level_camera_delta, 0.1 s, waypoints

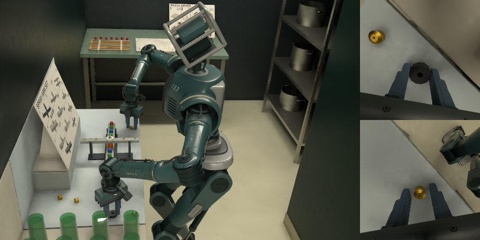R -185 1028 1684, 0 100 0, 92 0 -38, 31. L -188 1027 1059, 1 100 0, -80 1 -61, 32. Base. Camera 1043, 3 50 87, 100 -6 0

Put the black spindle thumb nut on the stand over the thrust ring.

R500500500501501500500 L503467537500487500468 B499500500
